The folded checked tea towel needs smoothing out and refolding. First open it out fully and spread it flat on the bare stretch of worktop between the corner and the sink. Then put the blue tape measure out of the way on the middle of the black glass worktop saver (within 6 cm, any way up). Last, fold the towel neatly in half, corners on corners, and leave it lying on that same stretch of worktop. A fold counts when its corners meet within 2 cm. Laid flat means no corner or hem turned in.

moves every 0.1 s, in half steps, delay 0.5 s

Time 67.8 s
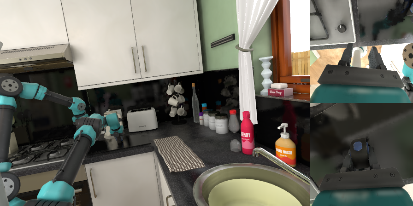C508 R420610603503588547600500494032 L367575571502599517599499490044

hold
hold
hold
R499482496
R498460489
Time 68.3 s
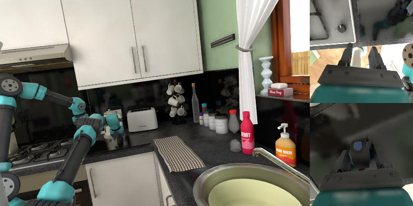C508 R420610603503588547600500494066 L367575571502599517599499490044

R498432480
R502418471
R512414458498500499500
R529426447494500500500 L504500499
R550454435491498501500 L522500499
R567484428487498502500 L543502498502500501500
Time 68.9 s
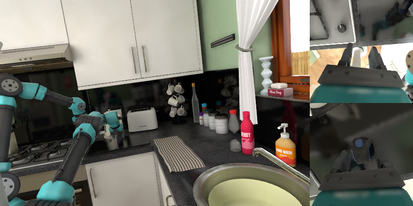C508 R419604601503588547600500494066 L367575571502599517599499490044

R577496423487498502500 L569504496504498499500
R575498424487498502500 L590506497
R577496423485498499500 L605506496504498499500
R575498424485498499500 L609508495
R576498420487498502500 L610506493504500499500
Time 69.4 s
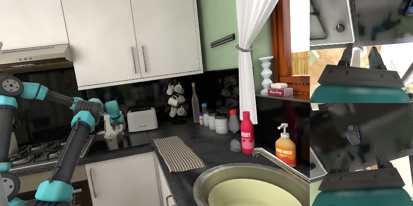C508 R428587588502590543600500495066 L370575571502599517600499490044

R572502421487498502500 L607508497506500500500
R570502418487498500500 L611510498507498498500
R568504418487498500500 L609512502507498498500
R567506415487498500500 L609514504509498499500
R563508416487496500500 L606516505509500499500
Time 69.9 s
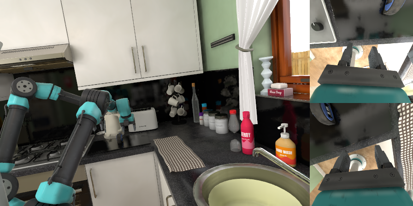C508 R449586567501595531600500497066 L396577571502598520600500492044

R560508413489494501500 L606518507509500499500
R558510410489496501500 L607520509511500498500
R554512411490496499500 L606524511513500498500
R553514408492494499500 L607526516513498498500
R551516408492494499500 L604528517513498498500
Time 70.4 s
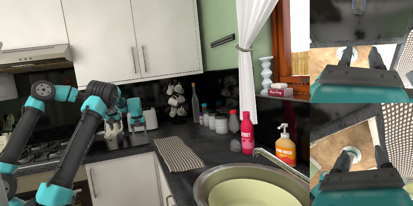C508 R468587545500598520600500499066 L426580571502596527600500493044

R547518406492494499500 L604530519515500499500
R545518406492494499500 L603530521518500498500
R543518405492494499500 L603530521518500498500
R543520407492494499500 L596532522516500497500
R545520407492492499500 L588530520515500499500
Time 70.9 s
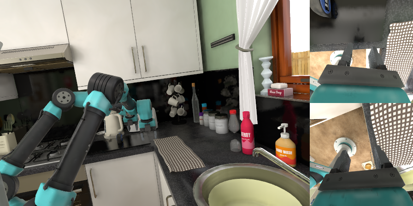C508 R484590520500599512600500505066 L455586575502593537600500494044

R541518411492494499500 L566520516513500500500
R537516418494494500500 L545514509509500499500
R527512440496496501500 L521506507
R520508460496498501500
R508504482
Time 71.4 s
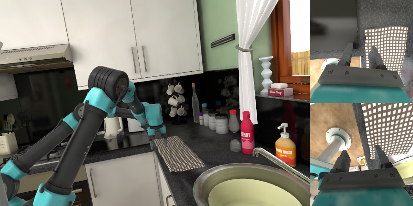C508 R496596495500600505599499511066 L482594581503587550600500495044

hold
hold
hold
R505514504500500500478 L499510508
R511532506 L499524516498502499500
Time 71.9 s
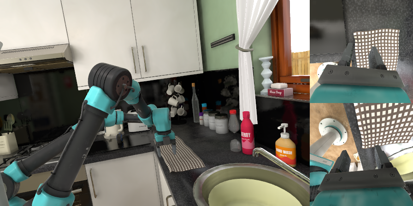C508 R505599478500600500599500515066 L491597583503584554600500495044

R514550509 L500542523496502501500
R515560512 L500550525
R514564509 L501558522497500501500
R507554504 L499554516
R504542501 L499544508
R500530500 L499530504
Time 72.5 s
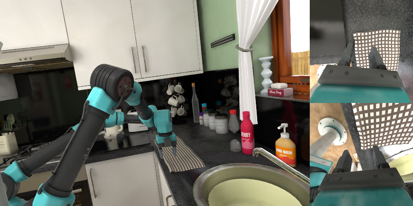C508 R506602478500600500599500515053 L490599584504584554600499494044

R500514500 L502518501
hold
R500500500
hold
hold
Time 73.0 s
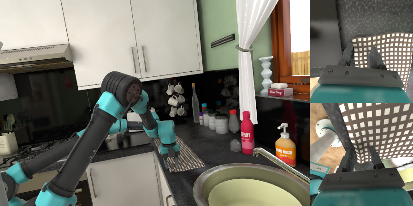C508 R508617480500600500599500515044 L490613589503585552600500494044

R500502500 L500502500
R500504500 L499504502
R500506500 L499506504
R500506500
hold
L499508502
hold
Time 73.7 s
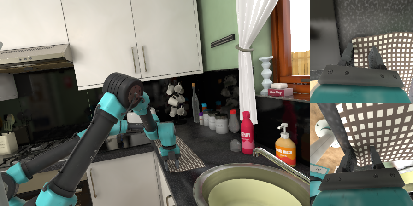C508 R508619480500600500599500515044 L490615589503585552600500494044

hold
R500506500500500500460 L500506500499500502460
R500506500500500500460 L500506500499500502460
R500506500499500502460 L499508502500500500490
R500506500499500502490 L499508502500500500490
R498506499499500502490 L497506501499500502490
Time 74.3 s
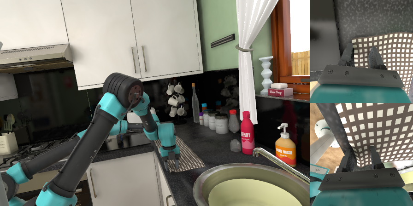C508 R508619480500600500599500515044 L490615590504585552600499494044

R498506499499500502490 L498506499499500502490
R498506499499500502492 L500506500500500500492
R498506499500500500495 L500506500500500500494
hold
hold
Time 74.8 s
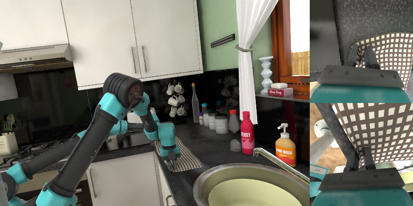C508 R509619480501600500599499515021 L491615590504585552600499494017

R500506500
hold
hold
hold
hold
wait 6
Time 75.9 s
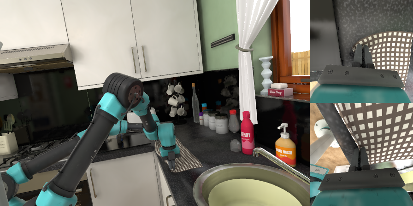C508 R508619480501600500599499515003 L490615590504585552600499494004

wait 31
R499488497 L494488498500494500500
R499466497 L491466497501490498500
R499440496 L485438495500488494495
R498422495 L481422493500484494500
R494416494 L480414491500482494500
R494418494 L480418491500482494500
R490418492 L475416493501482492500
R484418492 L475418492501482492500
R477420492 L474416491498482493500
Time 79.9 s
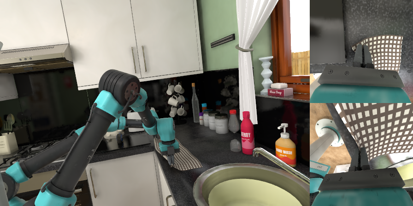C508 R508610479501600500599499515003 L488606589502585552600496501002

R474420491 L472418490498482493500
R468424489 L469418491499482496500
R462430489501500503500 L467424491499484497500
R450460487 L462444489497488508500
R439494485 L455472489497494520500
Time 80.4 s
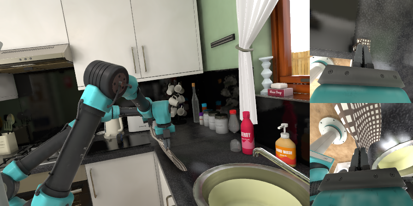C508 R505587477501600500599499515003 L482583586499585553598490518002

R451530489 L463498490497498520500
R472556495 L477516494498498512500
R508560503500498500500 L503528499
R536550506500496500500 L525534502501500496500
R559536508500496500500 L543540504502502488500
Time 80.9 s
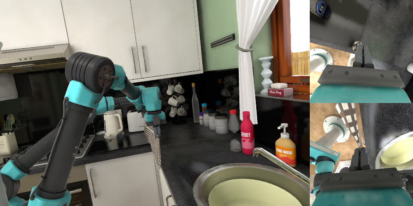C508 R494571474500600500599500515003 L472564583492586551595491531002

R569520509501496498500 L550536509502502482500
R575514509499496496500 L558538509503504478500
R575512511500496494500 L562538511505506472500
R578516512500498494500 L570540511507508468500
R576518513500498494500 L572540512507510468500
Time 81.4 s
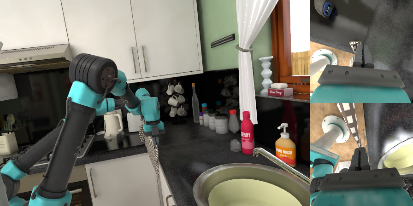C508 R494584474500600500599500517003 L472570583487586550595496532002

R572522512501498492500 L570542511509512469500
R568526511501498492500 L568546513509512469500
R564532511503498492500 L566548512509512469500
R562536511503498492500 L563552513510512470500
R556542511501498492500 L557550511512512472500
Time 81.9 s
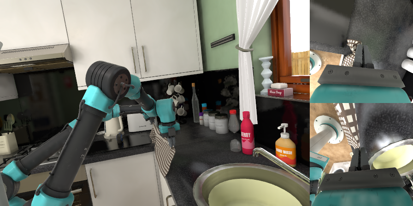C508 R514589477504600500598496519003 L489581586510584554593473526002

R549546511500498494500 L552552509510512476500
R538540507499500496500 L540544507508510482500
R528530505501500496500 L528532505505506485500
R514516503 L516516503
R504504499501500498500 L506508502501502498500
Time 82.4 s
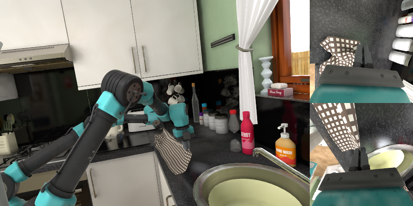C508 R532597480510599502597490521003 L506593589537572559584447513002

R500500500 L500500500
hold
hold
hold
R492506497499500502500 L492504499500500506500
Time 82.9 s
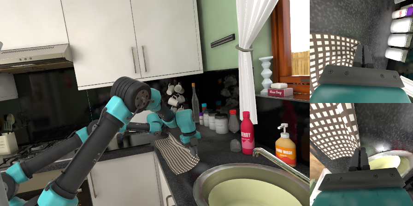C508 R540605482513599502597487522003 L514602591549563560577436505002

R482514496499498504500 L482510496499500515500
R471522492499498504500 L473516493498500525500
R465524490500498506500 L465522490495500532500
R461524491499496508500 L459520490496502535500
R459520490497496508500 L457518489496502535500
